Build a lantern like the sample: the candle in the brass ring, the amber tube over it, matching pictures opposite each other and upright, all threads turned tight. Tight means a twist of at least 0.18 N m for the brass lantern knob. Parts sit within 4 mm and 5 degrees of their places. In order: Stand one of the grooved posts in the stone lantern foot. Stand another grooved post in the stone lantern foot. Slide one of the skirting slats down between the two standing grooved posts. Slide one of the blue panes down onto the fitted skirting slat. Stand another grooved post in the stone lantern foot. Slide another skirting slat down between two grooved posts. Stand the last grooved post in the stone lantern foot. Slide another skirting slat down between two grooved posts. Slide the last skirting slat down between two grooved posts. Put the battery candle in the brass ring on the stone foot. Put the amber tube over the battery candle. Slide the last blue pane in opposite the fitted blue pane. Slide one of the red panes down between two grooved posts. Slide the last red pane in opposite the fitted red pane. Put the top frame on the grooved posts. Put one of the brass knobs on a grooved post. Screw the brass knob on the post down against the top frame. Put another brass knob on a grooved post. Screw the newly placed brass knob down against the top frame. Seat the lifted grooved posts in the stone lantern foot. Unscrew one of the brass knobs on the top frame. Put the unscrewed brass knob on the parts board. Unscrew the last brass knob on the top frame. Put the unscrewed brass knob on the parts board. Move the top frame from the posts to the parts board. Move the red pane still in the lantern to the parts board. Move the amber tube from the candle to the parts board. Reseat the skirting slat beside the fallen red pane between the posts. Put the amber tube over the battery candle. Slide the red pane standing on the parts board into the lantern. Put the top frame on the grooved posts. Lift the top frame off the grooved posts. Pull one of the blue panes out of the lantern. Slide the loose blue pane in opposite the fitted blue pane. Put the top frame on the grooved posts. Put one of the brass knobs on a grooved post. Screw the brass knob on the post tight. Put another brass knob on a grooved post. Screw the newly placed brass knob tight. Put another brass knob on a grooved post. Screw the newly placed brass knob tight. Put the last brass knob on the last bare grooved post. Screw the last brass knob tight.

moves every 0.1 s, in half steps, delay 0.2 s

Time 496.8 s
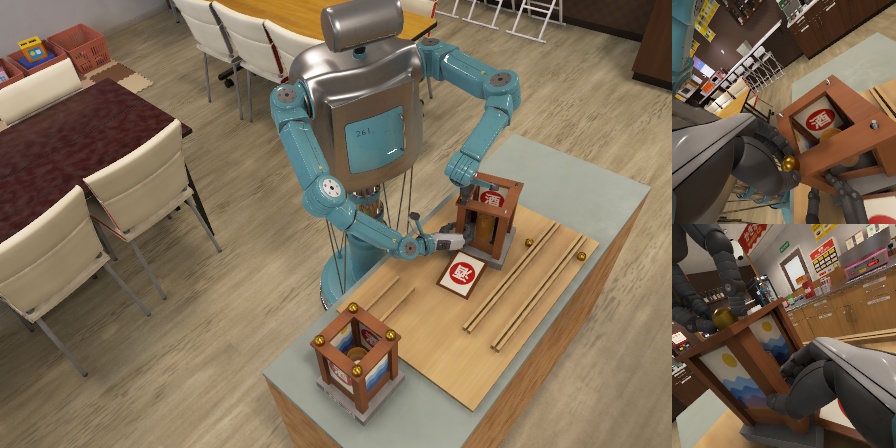C547 R568794511546534582587501451018t516529624i521562625m504563625e469737497 L569763513500600499482499402020t515470624i524436625m506435625e595701547

L502500501500388500500t502488496i499506498m500508497
L500500500500388500500e566498560
L499500502499388502500t502486496i499507498m499508497
L501498503499390502500e568494578
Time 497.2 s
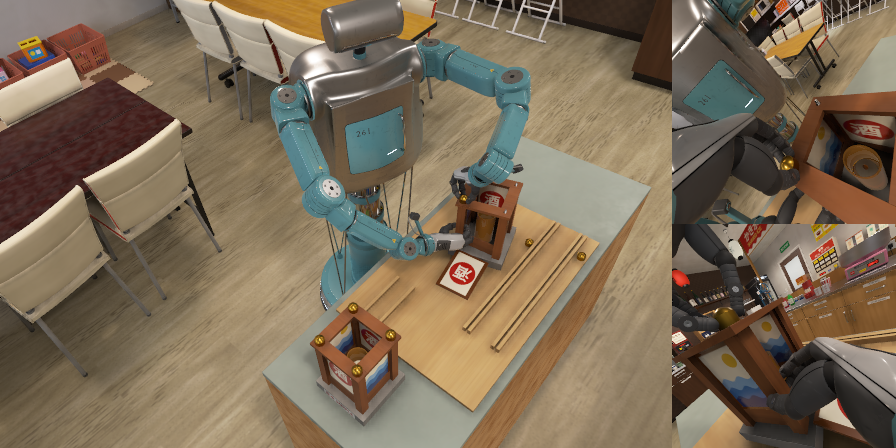C547 R568794511546534582587501451018t516529624i521562625m504563625e469737497 L569763513501600500558499419017t515468623i523438625m507435625e605703554

L502500501500390500500
L500500500500390500500e551478582
L500500500499394502500
L499500502498400499500t501488497i499506499m500507498e527460562
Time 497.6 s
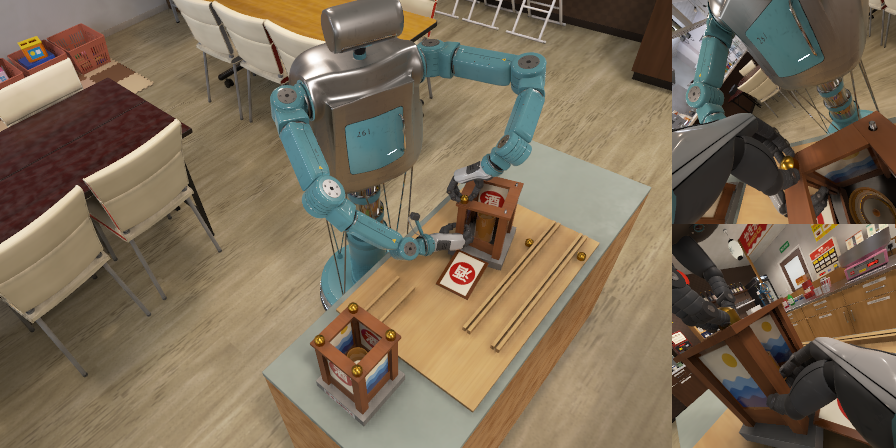C547 R568794511546534582587501451018t516529624i521562625m504563625e469737497 L569763513501600500599499487017t515468623i523438625m506435625e619702570

L500500500500432500500t500495499i500503499m500503499
L500500500499476502500t500501500i500500499m500499500
L501502498500530500500i500499500
L501502498500578500500t500501500i500498500m500498500
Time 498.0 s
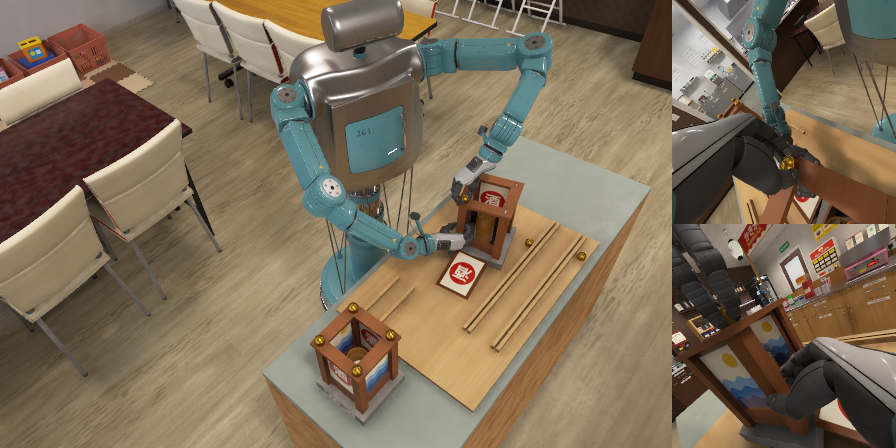C547 R568794511546534582587501451018t516530624i521562625m504563625e469737497 L569763513501600500586499552017t515469624i523438625m506435625e625695582

Rt502519494 L501500498500604500500t500502500i500498500m500498500
L498500499500612500500t499503500i500497500m500496500
L496500499500614500500t500505500i500495500e444518413
L496500499502612501500t500505500i500495500
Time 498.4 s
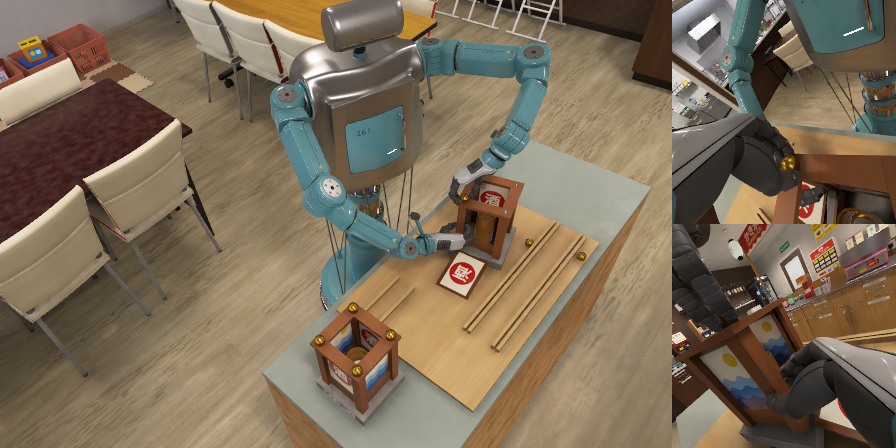C547 R568794511546534582587501451018t516529624i521562625m504563625e469737497 L569763513501600500599499510023t516471624i524434625m506433625e622701575

L498498499500612500500i500497500e430498421
L498498499500612500500t500500501i500501500e428490431
L498500499501612498500t500497500i500501500
L497500501501612498500t500499500i500499500e440490455
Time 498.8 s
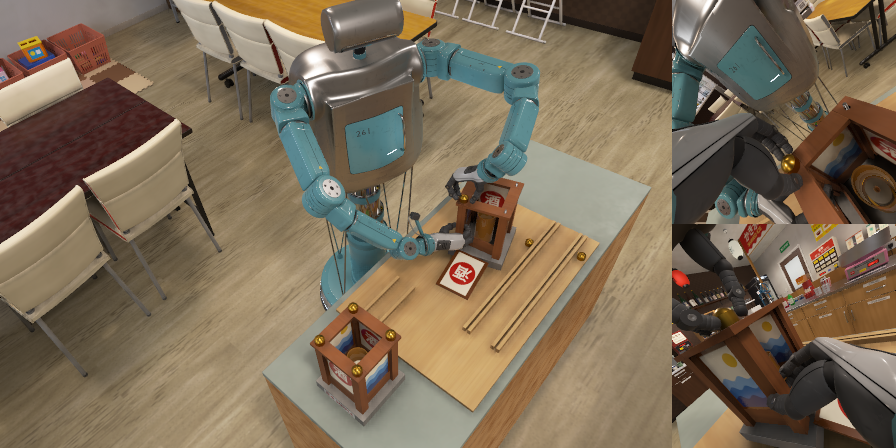C547 R568794511546534582587501451018t516529624i521562625m504563625e469737497 L569763513500600500575500434032t515476624i524429625m506430625e610704558

L498500499499612497500t500495500i500504500m500504500
L498498499499610497500e462484476
L497500501501578498500t500496500m500504500
L499500502501530498500t499500500
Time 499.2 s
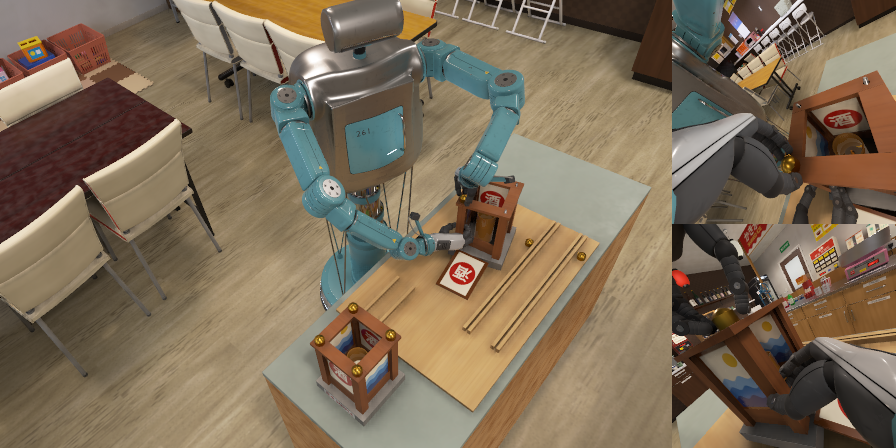C547 R568794511546534582587501451018t516529624i521562625m504563625e469737497 L569763512499600500503500400029t515474624i524430625m506431625e597702548

L502500501500472500500t500494499i500502500m500502500
L503500499500422500500t501488497i499505499m500504499e519510512
L501500498500394500500t502483495i499507498m500507498
L502500501500388500500m500508497e546506531
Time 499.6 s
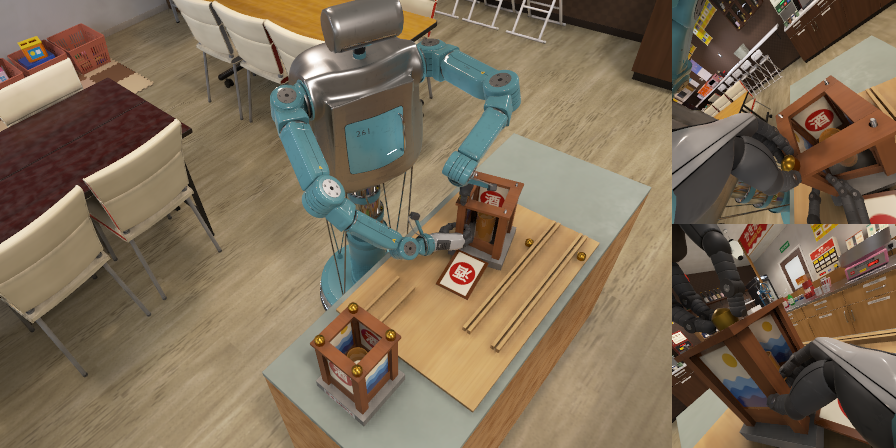C547 R568794511546534582587501451018t516529624i521562625m504563625e469737497 L569763513500600500477500403022t515471624i524435625m506434625e595701547

L501500503499388502500i499507498m500509497
L502500501500390500500
L500500500500390500500e568498568
L499500502500388500500t501487496m500508497
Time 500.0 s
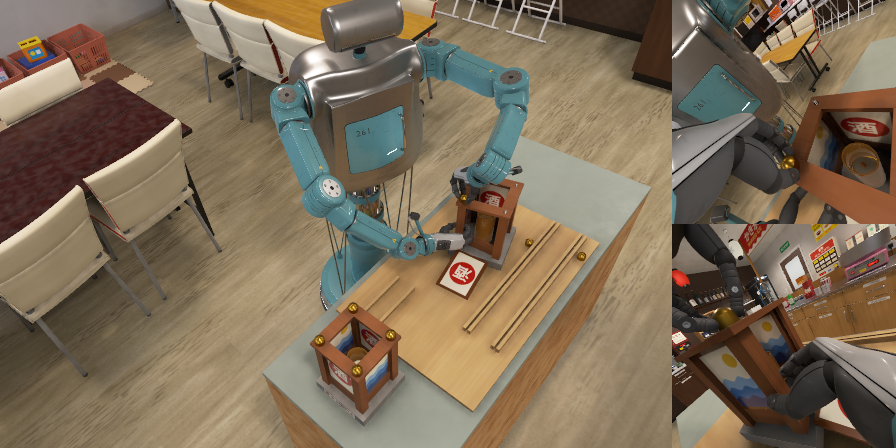C547 R568794511546534582587501451018t515529624i521562625m504563625e469737497 L569763513501600500553500415017t515468624i524436625m506434625e604703553

L501498503499388502500t501488496i499505498e566488584
L501498503497388501500i499505499m500507498
L499500502498392499500t501489497e544472580
L499500502500400500500t501488496
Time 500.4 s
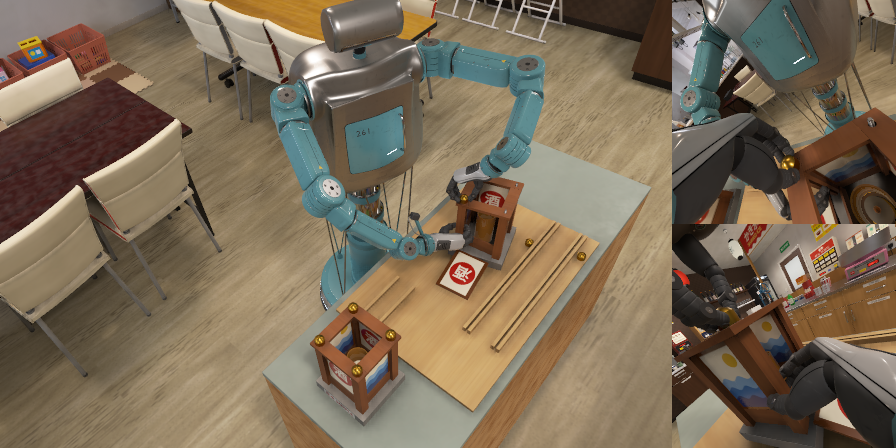C547 R568794511546534582587501451018t515529624i521562625m504563625e469737497 L569763513501600501598499481017t515468624i524437625m506435625e618702568

L499500502499422502500t501488497e514458546
L499500502499458502500t501489497i499504499
Lt501490498m500506498
Lt501491498m500505498
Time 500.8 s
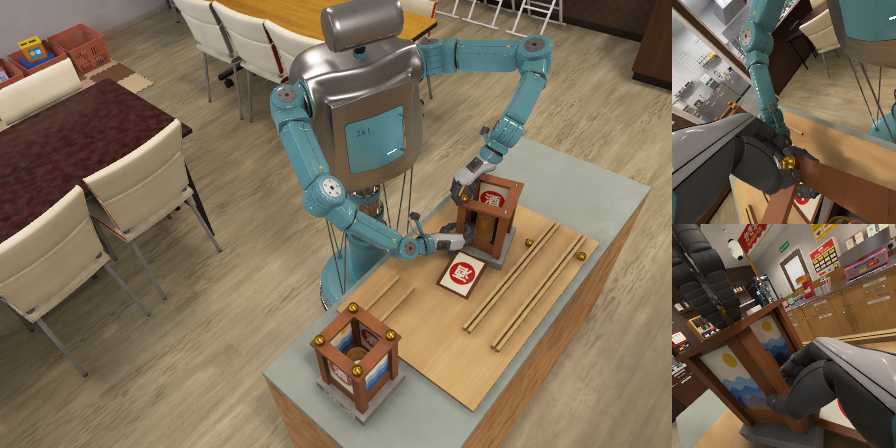C547 R568794511546534582587501451018t515530624i521562625m504563625e469737497 L569763513500600500587499550018t515468624i524436625m506435625e625695582

Lt501492498i500503499
Lt501494498i500502499m500504498
L500500500t500496499i500501500m500502499
L500500500500504500500t500499500i499500500m500501500
L501500498500524500500t500501500i499499500m500499500e498524488
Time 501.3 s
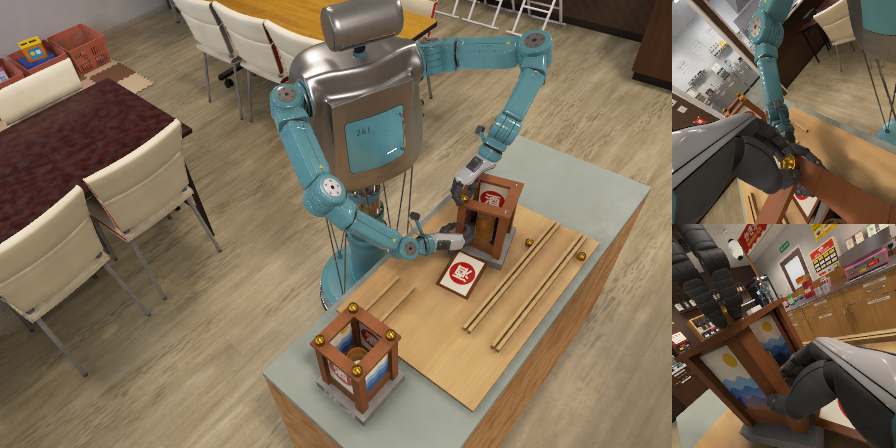C547 R568794511546534582587501451018t516530624i521562625m504563625e469737498 L569763513500600500584500555019t515469624i524436625m507435625e625694583

L501500498500566500500t500501500i500499500m500499500
L501500498500598500500t500502500i500498500m500498500
L498500499500610500500t500503500i500498500m500497500
L498500499500612500500t500507500i500494500m500495500
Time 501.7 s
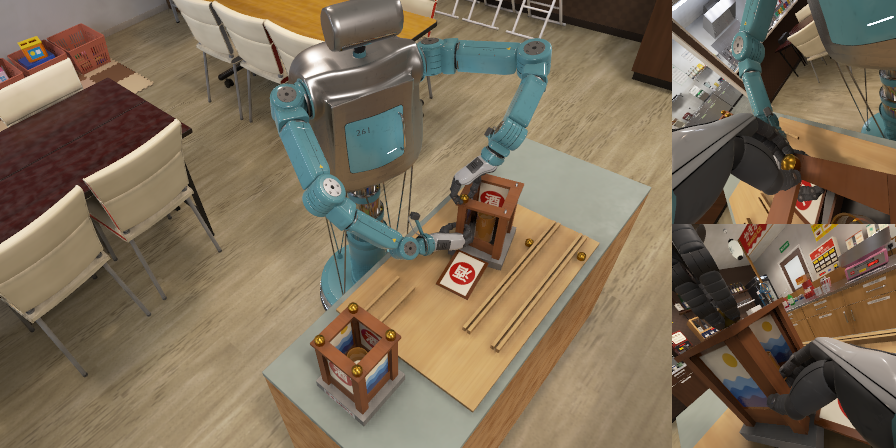C547 R568794511546534582587501451018t516529624i521562625m504563625e469737498 L569763513500600500597499526022t515471625i524434625m507433625e624698580

L498500499500612500500m500497500e439512416
L498500499500612500500t500504500i500497500
L498500499499612497500e430492427
L498500499499612497500t500497500e430482438
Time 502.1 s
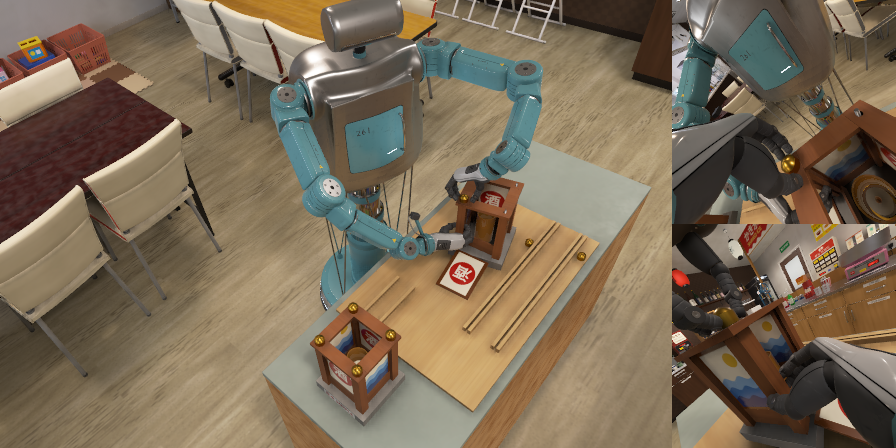C547 R568794511546534582587501451018t516529624i521562625m504563625e469737497 L569763513500600500585500447033t515477625i524428625m507429625e614705563

L501498498499612497500t500492498i500503499m500503499
L500500500501612498500t500495500i500504500m500504500e444482461
L498500499499612497500t500496500i500504500m500505500e452466470
L498498499499590497500i500503501m500504501
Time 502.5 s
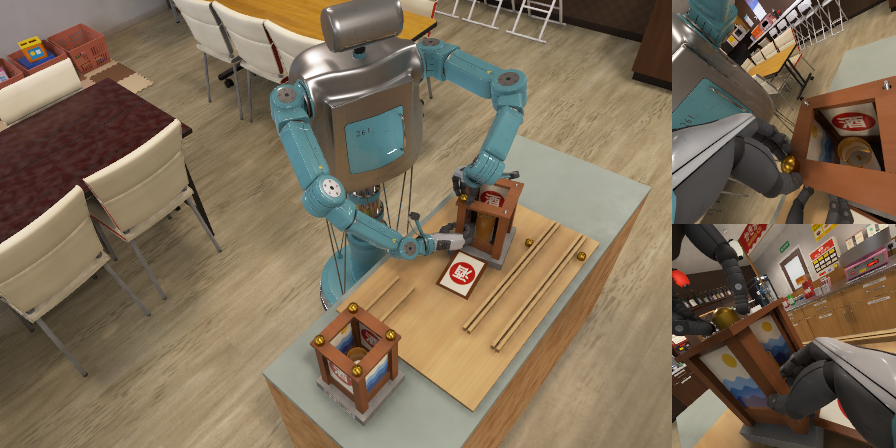C547 R568794511546534582587501451018t516529624i521562625m504563625e469737497 L569763513499600500519500402028t515473624i524430625m507430625e600703550

L500498500500544500500t500498500i500504500m500504500
L502502501500488500500i500501500m500501500
L503502499500436500500t500492498i500503499m500503498e514508508
L500500500500402500500t501486496i499505498m499506497
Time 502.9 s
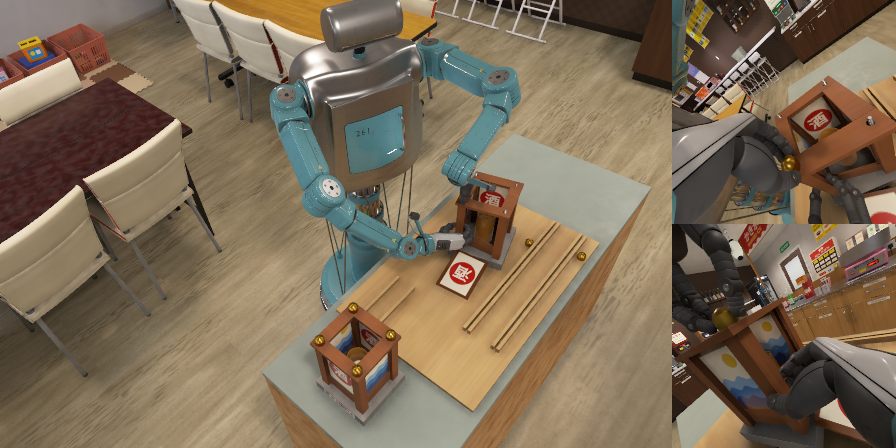C547 R568794511546534582587501451018t516529624i521562625m504563625e469737497 L568763513500600500470500405022t515471624i524434625m507435626e594698546

L502500501500390500500t502485495i499506498m499507497e543506528
L502500501500388500500t503485495i499507498m499508497
L502498501500388500500
L501498503500388500500t502487496i499508498
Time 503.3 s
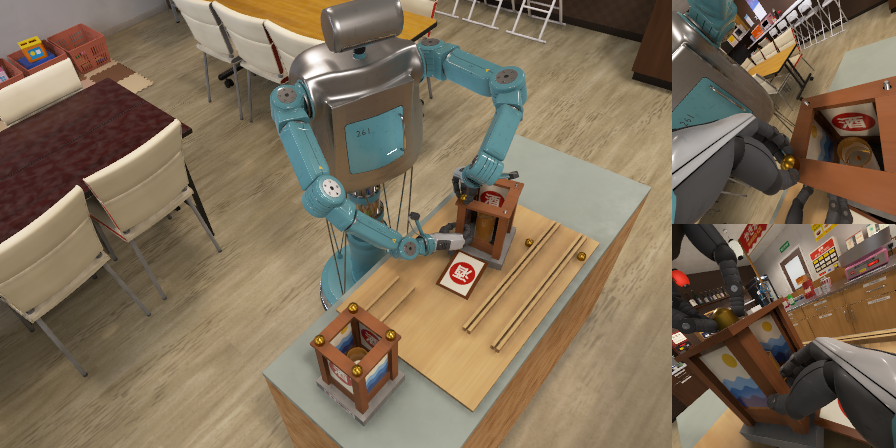C547 R568794511546534582587501451018t516529624i521562625m504563625e469737497 L569763512500600500538499408018t515468623i524435625m506435625e599700550

L501498503499388502500m500507498
L501500503499388502500e567490582
L500500500500390500500
L499498502500392500500e546470580
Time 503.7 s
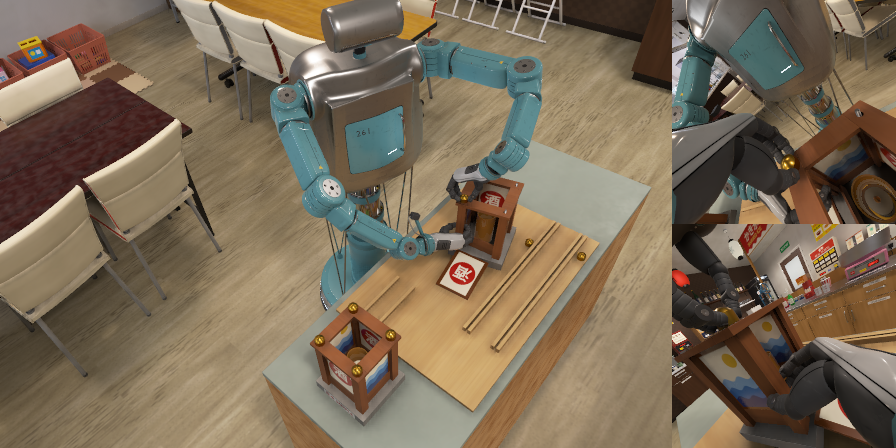C547 R568794511546534582587501451018t515529624i521562625m504563625e469737497 L569763513501600500594500466017t515468624i524435625m506436625e614702563

L499498502497396501500
L499498502497412501500t501490497i499505498m500505498
L497500501499450502500t500497500i500502500m500501500
L498500499500496500500t500501500i500499500m500499500
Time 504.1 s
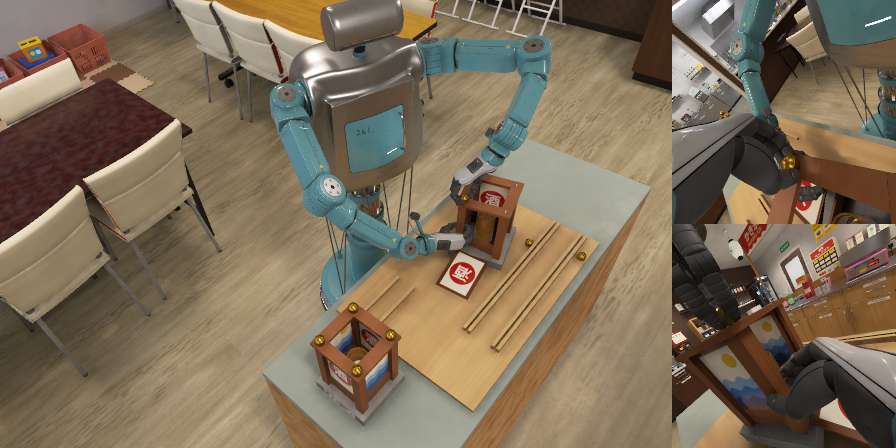C547 R568794511546534582587501451018t516530624i521562625m504563625e469737498 L569763513500600500591499541017t515468624i524435625m506436625e623696579

L501500498501550498500t500501500i500498500m500498500
L500500500500590500500t500501500i500498500m500498500
L500500500499608502500t500502500i500498500m500497500
L498500499500612500500t500504500i500496500m500496500
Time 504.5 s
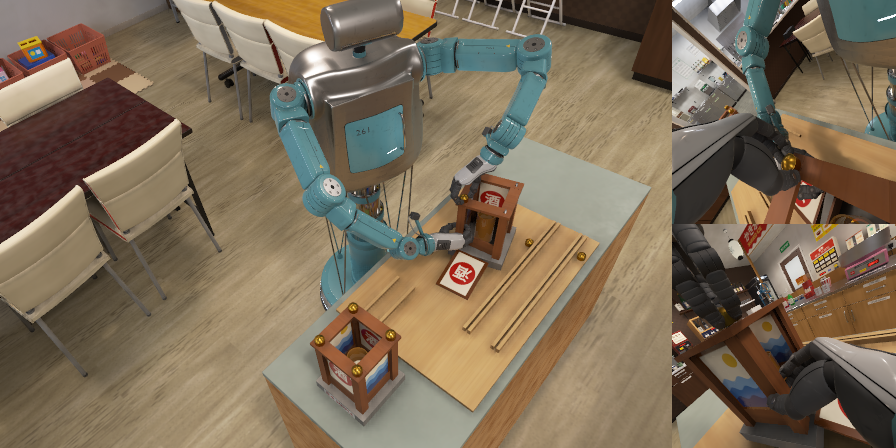C547 R568794511546534582587501451018t516529624i521562625m504563625e469737498 L569763513501600501595499531021t515470624i524433625m506435625e624696580

L498500499500614500500t500504500i500498500e441516415
L498500499500612500500t500504500i500499500m500497500
L499500497501612498500t500503500i499500500e427494424
L498500499499612497500t500501500i499501500m501501500
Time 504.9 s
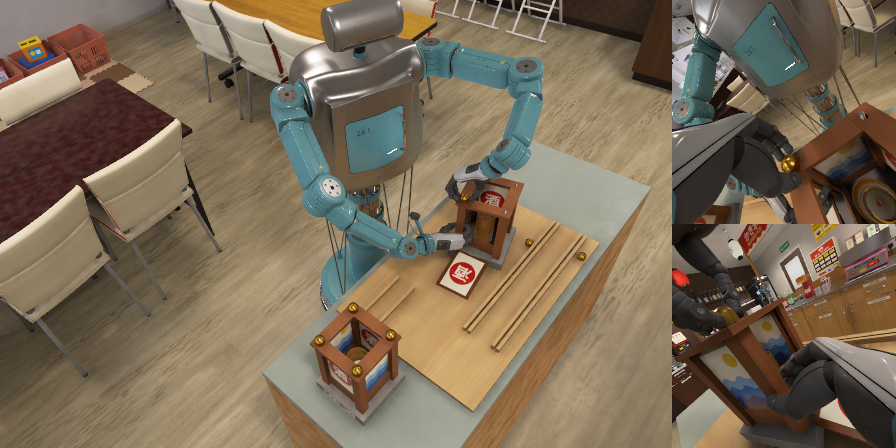C547 R568794511546534582587501451018t516529624i521562625m504563625e469737497 L569763513499600500588500452028t515474624i524430625m506431625e615703564

L500500500499612497500e433486446
L500500500499612497500t500497500i500502500m501502500
L501498498499612497500t500496500i500504500m500504500e455482472
L498500499499600497500m500504500
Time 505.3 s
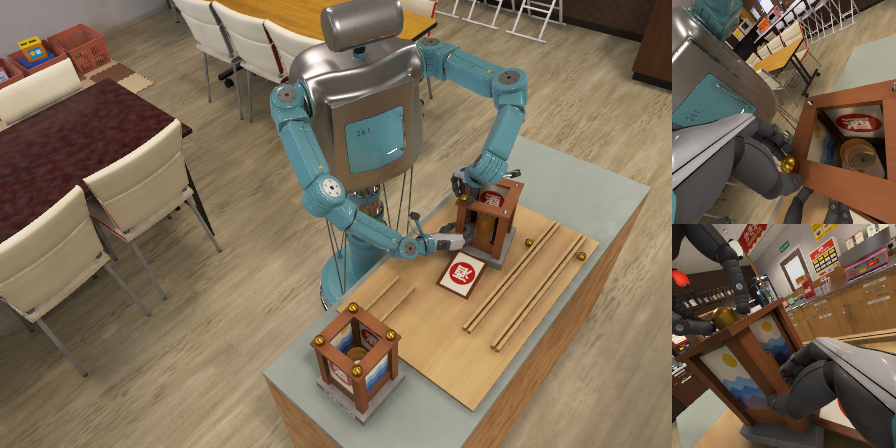C547 R568794511546534582587501451018t516529624i521562625m504563625e469737497 L569763513499600500525500403029t515475624i524431625m507431625e601702551

L500500500501560498500t500496500i500504500m500504500
L500500500501508498500t500499500i500499500m500501500
L502500501500450500500t501494498i500502499m500502499e510504506
L502500501498408499500t501490497i499504499m499504498
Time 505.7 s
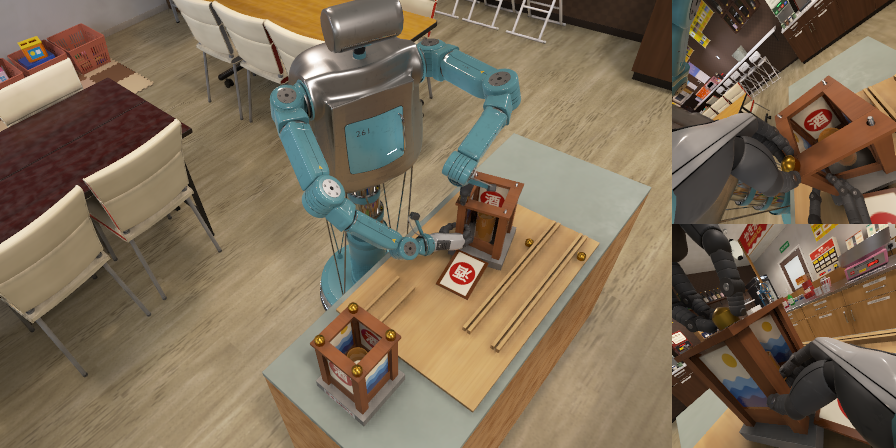C547 R568794511546534582587501451018t516529624i521562625m504563625e469737497 L569763513500600500469500405022t515471624i524435625m507435625e594700546

L502500501500390500500t501492498i499503499m500503499e541510527
L502500501500388500500t502492498i499504499m500504499
L502500501500388500500t502491498i499505499e561502548
L502500501499388502500t502489497m500505498
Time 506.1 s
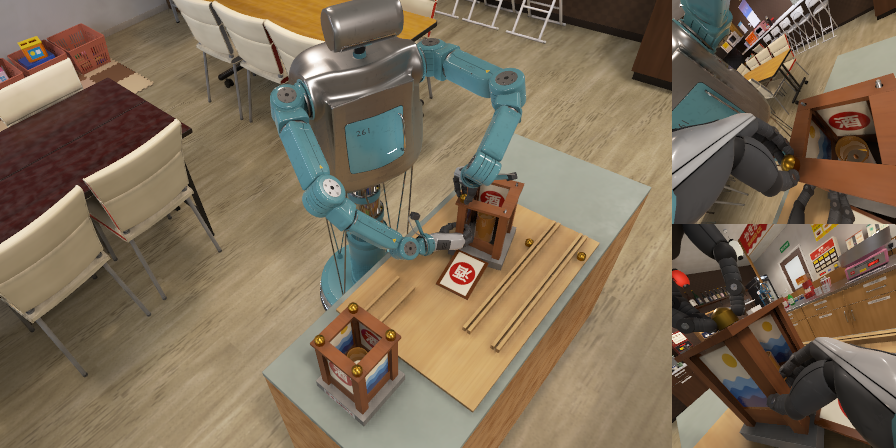C547 R568794511546534582587501451018t516529624i521562625m504563625e469737497 L569763513500600500533500405019t514469623i523435625m506435625e599701549

L502500501499386502500t503488497i499506499m499506498
L499500502500386500500e567488580
L499498502500388500500t502486496i499508498m500507498
L499498502499390502500i499509498m500507498
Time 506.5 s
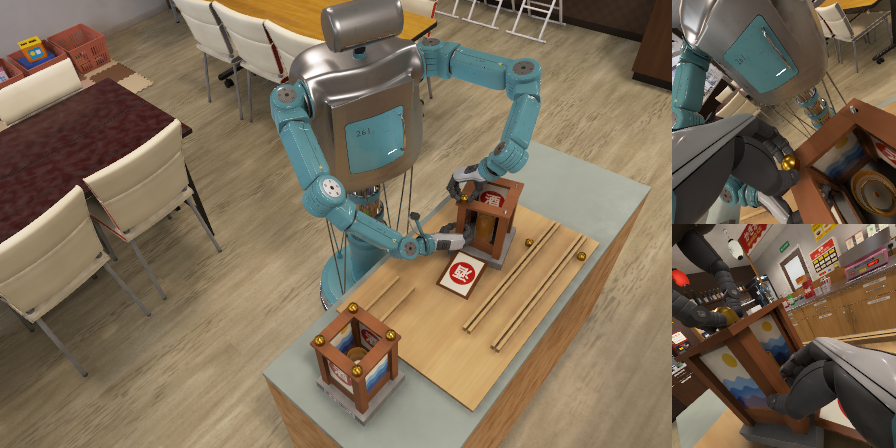C547 R568794511546534582587501451018t516529624i521562625m504563625e469737497 L569763513501600500587499450018t514468623i523435625m506436624e613702561

L499500502499394502500e539468576
L499500502497402501500
L497500501497434501500
L497500501499472502500t502488497i499507498m500506498
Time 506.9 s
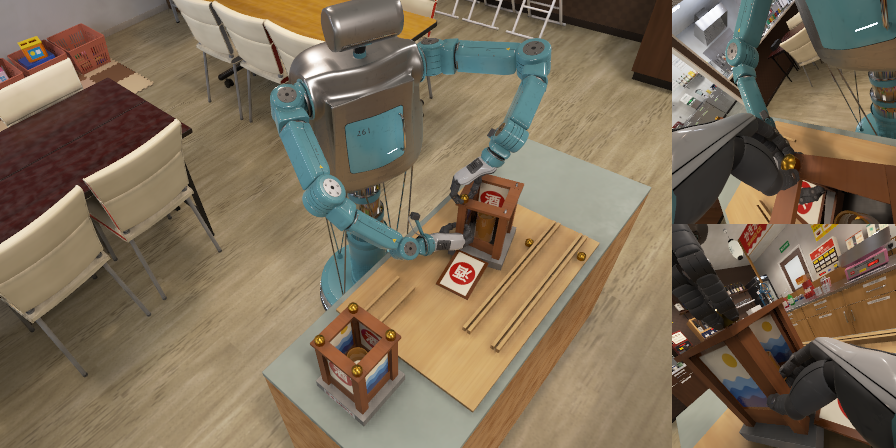C547 R568794511546534582587501451018t515529624i521562625m504563625e469737497 L569763513501600501593499536017t514469624i523436625m506437625e623697578

Lm500505498
Lt502489497i499506498
Lt502491498i499505499m500504499
L500500500500502500500t501496499i500502499m500502499
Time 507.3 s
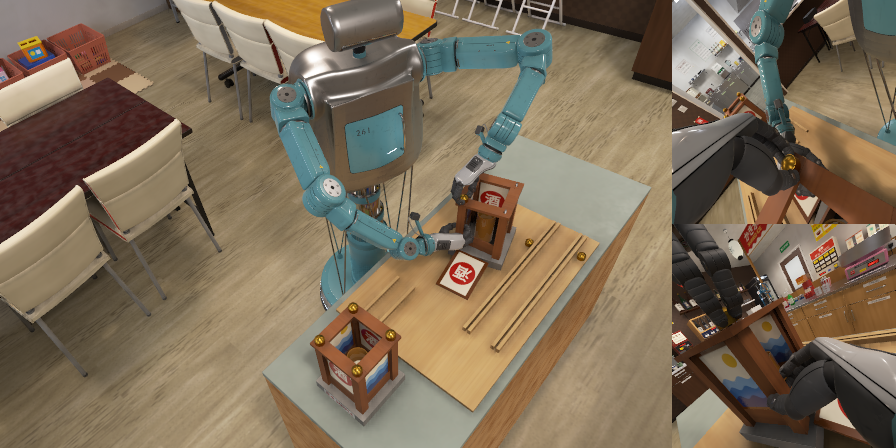C547 R568794511546534582587501451018t515529624i521562625m504563625e469737498 L569763513500600500584500555018t514469624i523436625m506437625e624693582

L500500500500508500500t500501500i500499500m500499500
L500500500500540500500i500499500m500499500
L501500498500582500500t500502500i500498500m500498500
L501502498500606500500t500502500i500498500m500497500
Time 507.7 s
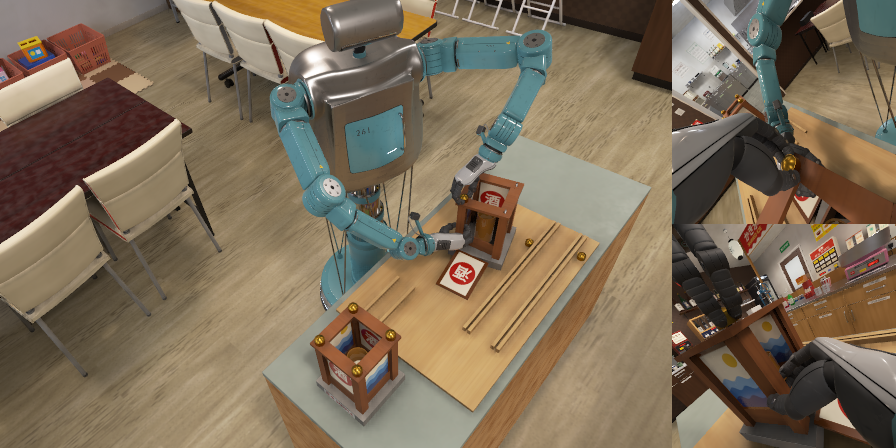C547 R568794511546534582587501451018t515529624i521562625m504563625e469737498 L569763513500600500587499550020t514470624i524435625m506436625e625693582

L499500497500612500500t500505500i500496500m500495500
L498500499500612500500t500505500i500496500m500495500e445520416
L498500499500612500500
L500500500499612497500t501502500e431500424
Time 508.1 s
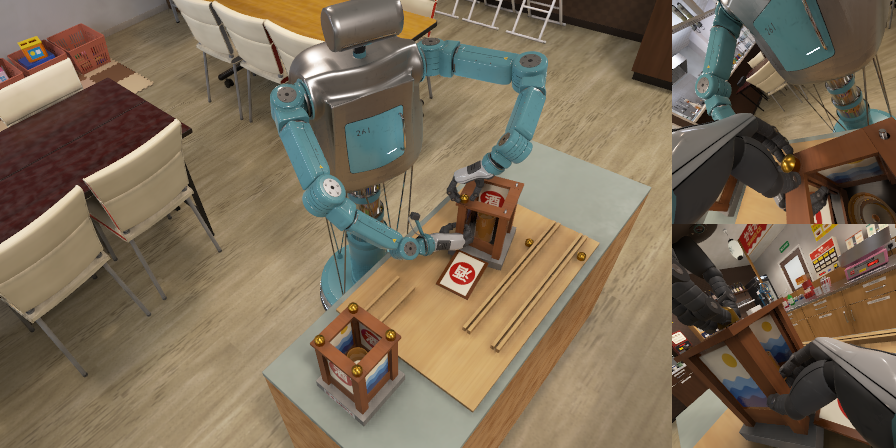C547 R568794511546534582587501451018t516529624i521562625m504563625e469737497 L569763513500600500597500477027t514474624i524431625m506432625e619702570

L500498500499612497500t501499500i500502500m500501500e429488434
L500500500499612497500t501496500i500502500e432486443
L500500500499612497500t500499500i500501500m500501500
L500500500499612497500t500496500i500505500m500504500e452484468
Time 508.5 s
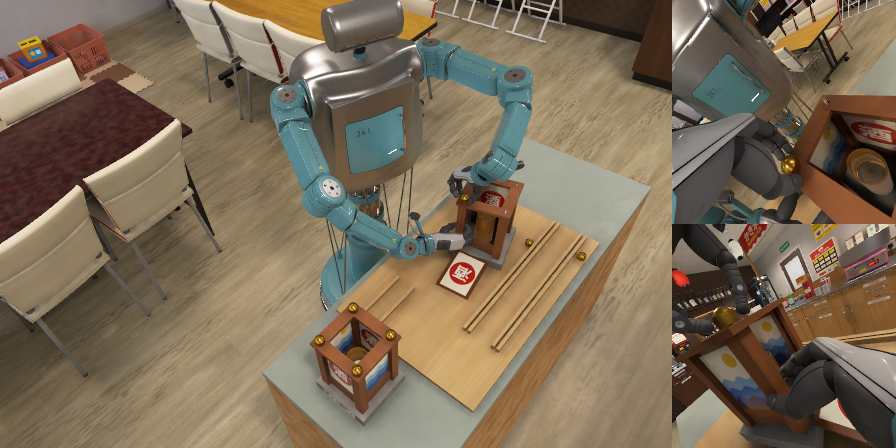C547 R568794511546534582587501451018t516529624i521562625m504563625e469737497 L569763513499600500549500413031t515476624i524430625m506430625e605703554

L500500500501608498500t500497500m500504500
L500500500501572498500i500505500m500504500
L500500500500524500500t500499500i500501500m500501500
L500500500498466499500t500493498i499503499m500503499e509502506
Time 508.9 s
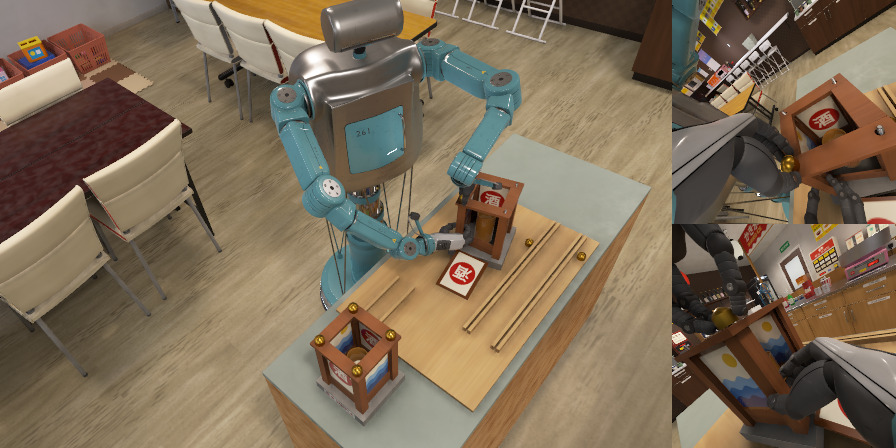C547 R568794511546534582587501451018t516529624i521562625m504563625e469737497 L568763513500600500473500404023t515472624i524435625m506434625e595701547

Rt502520493i499488496m501492496 L500500500498418499500t501487496i499506498m500505498
L502500501500394500500t502485496i499508498m500507498e536512523
L503500499502388501500
L502500501500388500500t503486496i499508498m499507498e558502544
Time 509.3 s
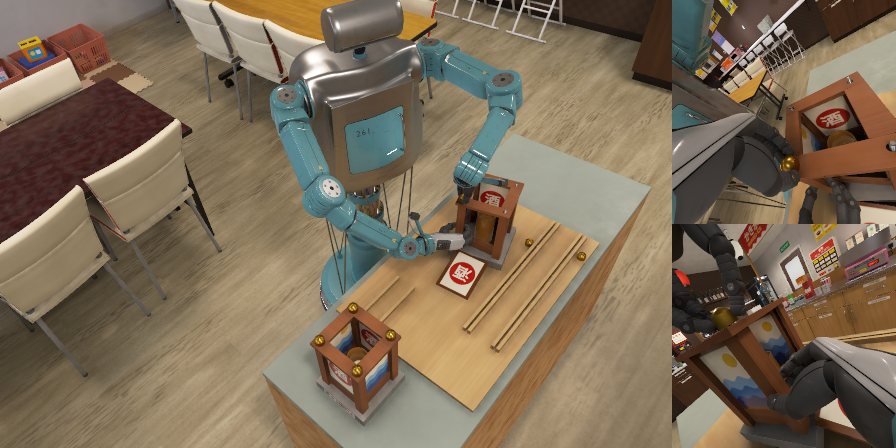C547 R568794511546534582587501451018t515529624i521562625m504563625e469737497 L568763513500600499507499400019t514469623i524436625m506435625e596701548

L502500501500388500500t503485496
L502498501499388502500e570494568
L501498503499388502500
L501500503500390500500t503487496e562484582
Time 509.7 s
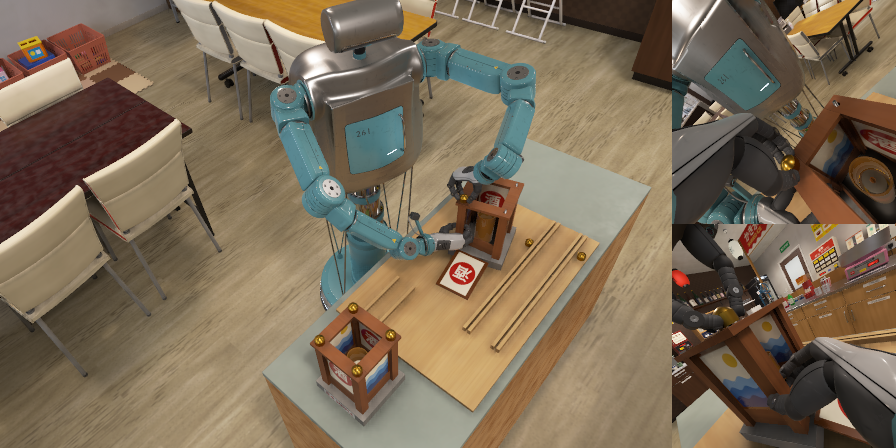C547 R568794511546534582587501451018t515530624i520562625m504564625e469737497 L569763513501600500578500437018t515469624i524437625m506436625e608703556

L499500502500390500500m500506498
L499500502498394499500t502488497i499507498e542468579
L499500502497398501500t502489497m500505498
L499498502497426501500t501494499i499503499m500503499
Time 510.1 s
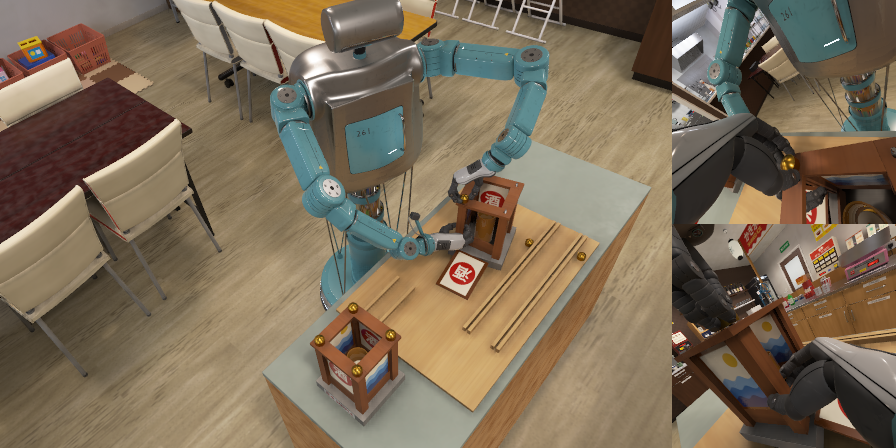C547 R568794511546534582587501451018t515530624i520562625m504564625e469737497 L569763513501600501599499514018t515469624i524436625m506436625e621700573

L497500501499466502500t500499500i499500500m499500500
L498500499500518500500t500501500i500499500m500499500
L501500498500570500500t500501500i500498500m500498500
L500500500500602500500t500502500i500498500m500498500
